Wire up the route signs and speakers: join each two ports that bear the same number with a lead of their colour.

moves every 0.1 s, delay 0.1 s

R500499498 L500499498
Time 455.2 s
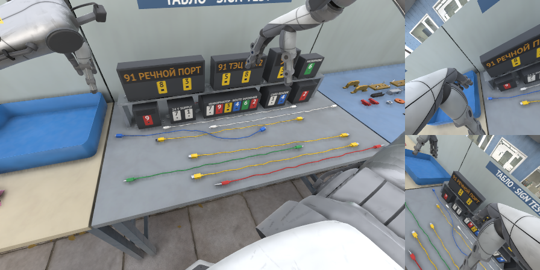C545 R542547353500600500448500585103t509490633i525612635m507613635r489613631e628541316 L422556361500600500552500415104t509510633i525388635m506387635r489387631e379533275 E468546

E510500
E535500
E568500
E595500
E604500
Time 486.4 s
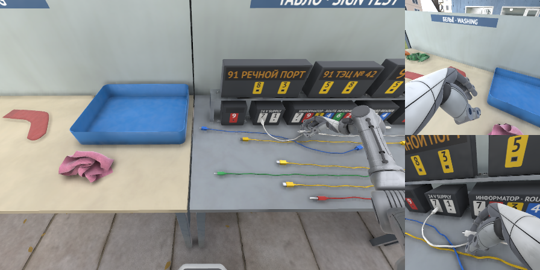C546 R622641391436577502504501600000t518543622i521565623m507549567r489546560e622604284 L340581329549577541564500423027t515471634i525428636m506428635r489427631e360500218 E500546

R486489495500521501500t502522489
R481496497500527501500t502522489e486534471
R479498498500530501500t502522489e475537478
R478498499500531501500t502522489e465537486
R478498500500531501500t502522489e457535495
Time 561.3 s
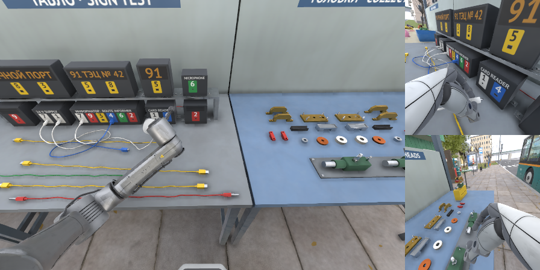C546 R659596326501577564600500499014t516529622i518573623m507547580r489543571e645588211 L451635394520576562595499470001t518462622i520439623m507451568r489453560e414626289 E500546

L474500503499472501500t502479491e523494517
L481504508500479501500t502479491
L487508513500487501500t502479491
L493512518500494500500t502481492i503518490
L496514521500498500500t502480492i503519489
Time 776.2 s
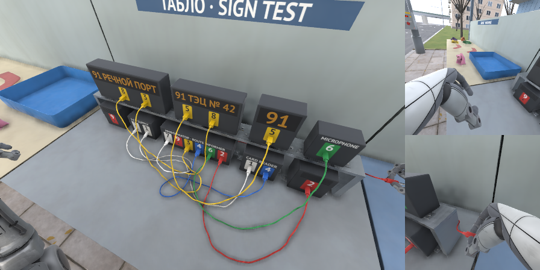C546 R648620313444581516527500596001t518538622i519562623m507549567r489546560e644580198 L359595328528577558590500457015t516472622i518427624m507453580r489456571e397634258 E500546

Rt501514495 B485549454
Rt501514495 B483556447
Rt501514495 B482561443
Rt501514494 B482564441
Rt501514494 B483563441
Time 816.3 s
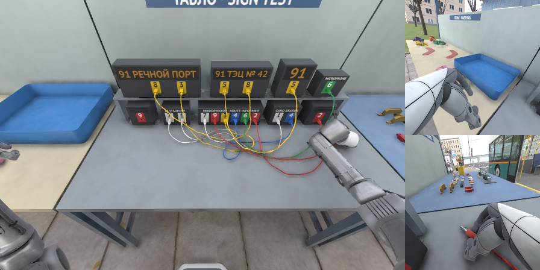C546 R669651389524577560593500463007t517534622i518568623m506547580r489544571e618610282 L360595328528577558590500457015t516472622i518427624m507453580r489456571e398634259 E500546

Rt501504500i501495500
Rt500507497i501492496m500500499r500500499
Rt501515494i503485492m501500497r500500497
Rt502521491i504480487m501500496
Rt502520492i504481489r500500497
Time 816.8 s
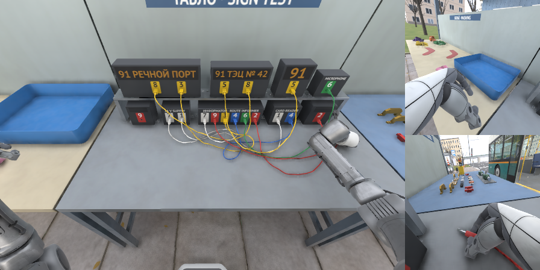C546 R669651389524577560593500463001t518537621i519563623m507547578r489544570e618610282 L360595328528577558590500457015t516472622i518427624m507453580r489456571e398634259 E500546

Rt502520492i504481489m500500497r500500497
Rt502520493m500500497r500500497
Rt502520493m500500497r500500497
Rt502520492m500500497r500501497
R500500498t502520492i504481489m500500497r500501497
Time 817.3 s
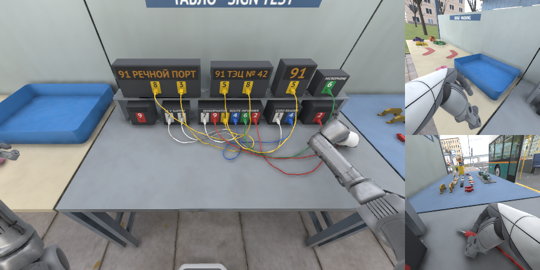C546 R669651389524577560593500463000t518539621i519562622m507547573r489544565e618610282 L360595328528577558590500457015t516472622i518427624m507453580r489456571e398634259 E500546

R500493494t502520492m500500497r500501497e506497495
R500483488t501520492m500501497
R500472482t502519492r500501498
R499465479t501517493i503482490m500501498
R493466479500499500500t502519492i504480489m500501499r500501499
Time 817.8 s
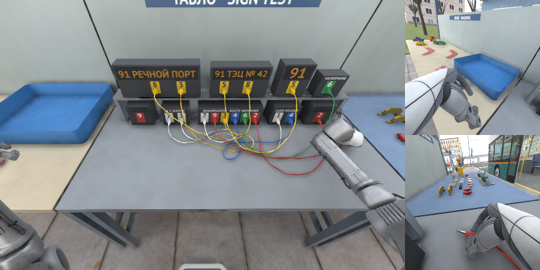C546 R669645385524577560593500463000t518539621i519562623m507548569r489545561e622610277 L360595328528577558590500457015t516472622i518427624m507453580r489456571e398634258 E500546

R485471480500497500500t502519492e513497481
R470479481500494500500t502520492e510501480
R458484481499492500500t502520492i504480488e505506480
R449488481499491500500t502520492e500509482
R446488482499490500500t502520492e498509485
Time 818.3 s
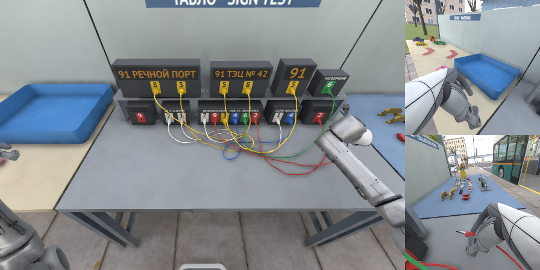C546 R657632375519577561595500470000t518539621i519562623m507548568r489546560e628610265 L360595328528577558590500457015t516472622i518427624m507453580r489456571e398634259 E500546

R445489482499489500500t502520492e497509487
R444490481499489501500t502520492e496509490
R444490481499489501500t502520492e495509493
R445489481499490501500t501520492e494508496
R445489481499490500500t501520492e492508499
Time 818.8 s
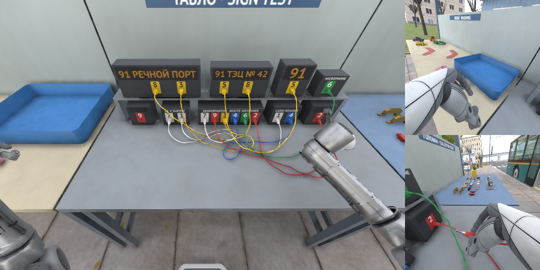C546 R628627366508578563599500488000t518539621i519562623m507548568r489546560e627615258 L360595328528577558590500457015t516472622i518427624m507453580r489456571e398634259 E500546

R445489482499489500500t501520492e491508502
R448490483499490501500t501520492e490509505
R454491485499491501500t501520492e490508507
R465493489499493501500t501520492e491506506
R477495492500495501500t501520492e494503505
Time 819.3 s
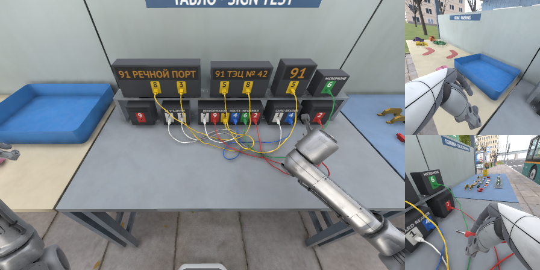C546 R601622357497578562600500505000t518539621i519562623m507548568r489546560e622619259 L360595328528577558590500457015t516472622i518427624m507453580r489456571e398634259 E500546

R488497495t501518493i504482490e497502503
Rt501512496i503487493m500501499r500501499e498501502
Rt500508498i502491496
Rt500508498
Rt500508497
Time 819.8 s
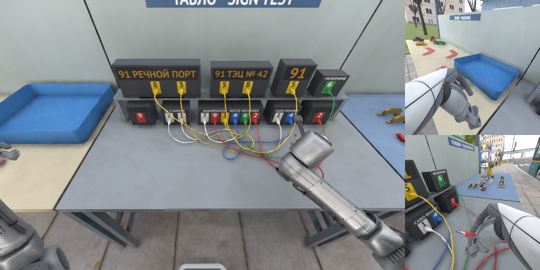C546 R594620355494578562600500510001t518539621i520563623m507549567r489547560e621620260 L360595328528577558590500457015t516472622i518427624m507453580r489456571e398634259 E500546

Rt500509497m500499501r500499501
hold
B500501500
B500506500
B500512500
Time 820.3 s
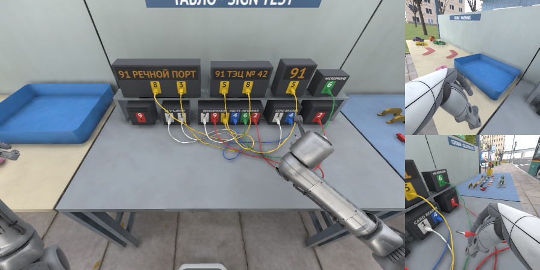C546 R594621355494578562600500510001t518538622i520563624m507548568r489546560e621620260 L360595328528577558590500457015t516472622i518427624m507453580r489456571e398634259 E500546

B500519500
B500526500
B500533500
B500538500
B500544500
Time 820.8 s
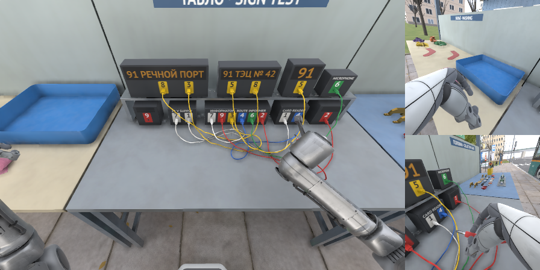C546 R594621355494578562600501510001t518538622i520563624m507548568r489546560e620620260 L360595328528577558590500457015t516472622i518427624m507453580r489456571e398634259 E500546

B500549500
B500554500
B500558500
B500562500
B500566500
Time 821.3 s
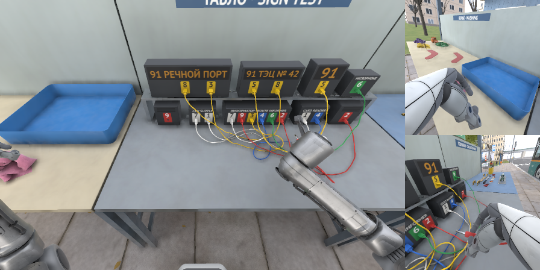C546 R594621355494578562600501510001t518538622i520563624m507548568r489546560e620620260 L360595328528577558590500457015t516472622i518427624m507453580r489456571e398634259 E500546

B500569500
B500571500
B500573501
B500574501
B500575500
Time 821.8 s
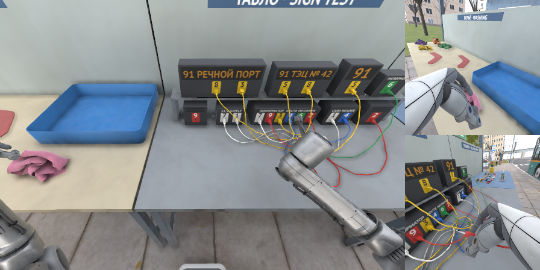C546 R594621355494578562600500510001t518538622i520563624m507548568r489546560e621620260 L360595328528577558590500457015t516472622i518427624m507453580r489456571e398634259 E500546

B501575500
B501574500
B500573500
B500571500
B500569500
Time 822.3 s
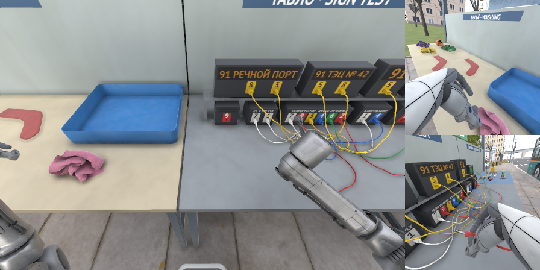C546 R595621355494578562600500510001t518538622i520563624m507548568r489546560e621620260 L360596328528577558590500457015t516472622i518427624m507453580r489456571e399634259 E500546

B500566500
B500562500
B500558501
B500554501
B500549500
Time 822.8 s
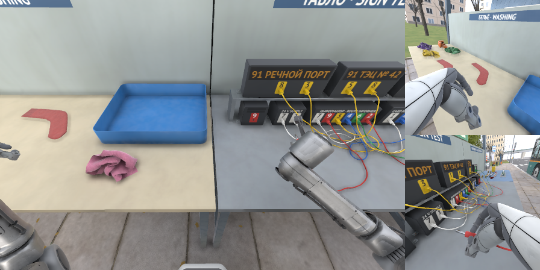C546 R595620355494578562600500509001t518538622i520563624m507548568r489546560e621620260 L360596328528577558590500457015t516472622i518427624m507453580r489456571e399634259 E500546

B500543500
B500538500
B500532500
B500525500
B500518500
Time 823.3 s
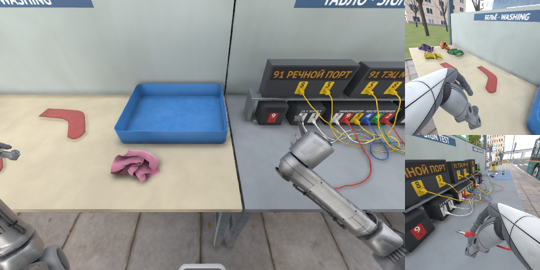C546 R595620355494578562600500509001t518538622i520563624m507548568r489546560e621620260 L360596328528577558590500457015t516472622i518427624m507453580r489456571e399634259 E500546

B500512500
B500506500
hold
hold
hold
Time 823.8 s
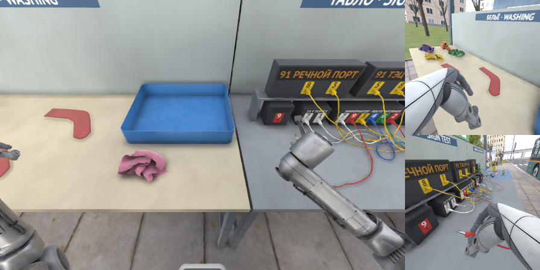C546 R595620355494578562600500509001t518538622i520563624m507548568r489546560e621620260 L360595328528577558590500457015t516472622i518427624m507453580r489456571e399634259 E500546

hold
hold
R501503509
R503508521
R504514535e494498519
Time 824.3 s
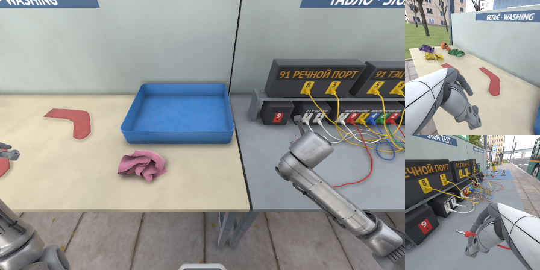C546 R595621357494578562600500509001t518538622i520563624m507548568r489546560e621620261 L360595328528577558590500457015t516472622i518427624m507453580r489456571e398634259 E500546

R505519546t502511496i501488494e491496525
R506521553t502514495i502486493e488495529
R505522553t503516494i503484492e486495531
R504520545t503518493i504483490e486496527
R503517537t503520491i503481488e487497522
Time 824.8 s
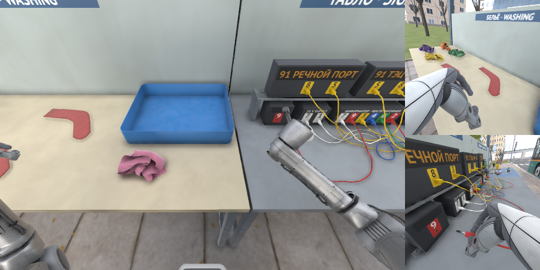C546 R597631381494579561600501509000t518539622i519562624m507548568r489546560e615618274 L360595328528577558590500457015t516472622i518427624m507453580r489456571e398634259 E500546

R501516530t503521491i504480488e487497519
R501516526t503522491i504479488e487498517
R501515522t503521491i503479487e488498515
R500512518e490498513
R500507510
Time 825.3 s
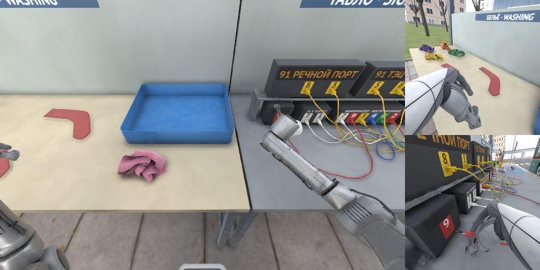C546 R598641397494579561600501509000t518540621i520562623m507548568r489546560e609617284 L360595328528577558590500457015t516472622i518427624m507453580r489456571e398634258 E500546

hold
Rt503519492i503480488
Rt503513495i502486492m500501499r500501499
Rt502509497i501490495
R500499500500501499500
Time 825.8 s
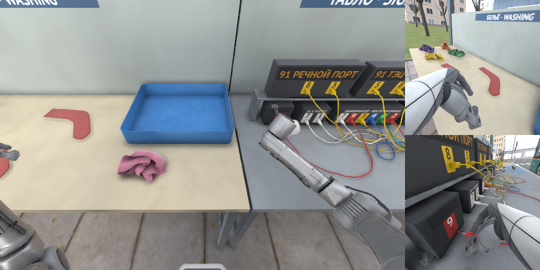C546 R598643400494578562600500510000t518539621i520562623m507549568r489547560e608617285 L360595328528577558590500457015t516472622i518427624m507453580r489456571e398634258 E500546

R500499502500503499500
R500498504499505500500m500499501
R500498505499505500500
R500498506
R500499505
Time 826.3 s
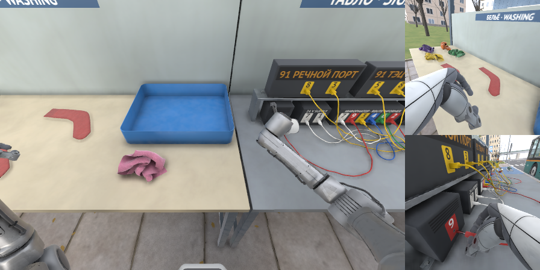C546 R598643402498579561600500504001t518539622i519563624m507549568r489547559e605617288 L360595328528577558590500457015t516472622i518427624m507453580r489456571e398634258 E500546

R500499505
hold
hold
R501499499
hold
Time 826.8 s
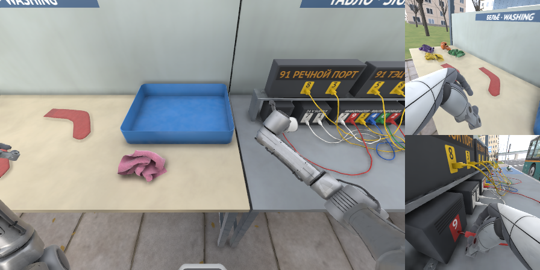C546 R598643404498579561600500503001t518539622i519563624m507548568r489547559e603616290 L360595328528577558590500457015t516472622i518427624m507453580r489456571e398634258 E500546

hold
hold
R500499504t503514495i502486493r500499501
R500499508
R500499511i503485492
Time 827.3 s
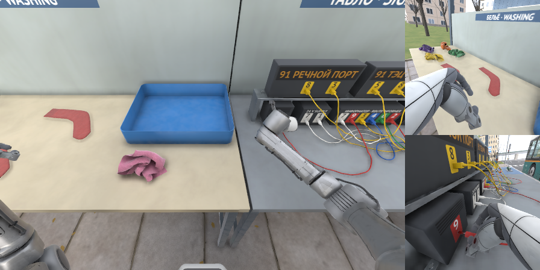C546 R598642405498579561600500503000t518539622i519562624m507548568r489547560e603616291 L360595328528577558590500457015t516472622i518427624m507453580r489456571e398634259 E500546

R500499511t503516494i503484491
R499500512t503520492i504481489
R498501512t504523490i505478487
R497500514t504526488i505476485
R498500514t505529486i506474483
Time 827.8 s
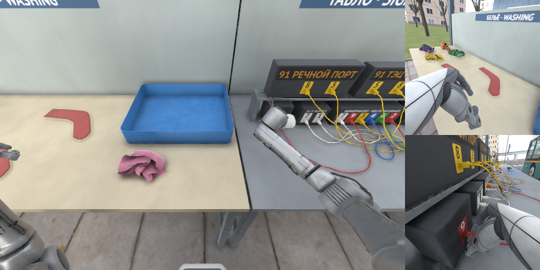C546 R598643411499579561600499503000t518539622i519562623m507548568r489546560e600614296 L360595328528577558590500457015t516472622i518427624m507453580r489456571e398635259 E500546

R498500510t505531483i507471479
Rt504531484
Rt504531484
Rt504531484
Rt504531484
Rt504531484
R498500507t503524489i505477486
R499500503t501509497i502491496e502497503
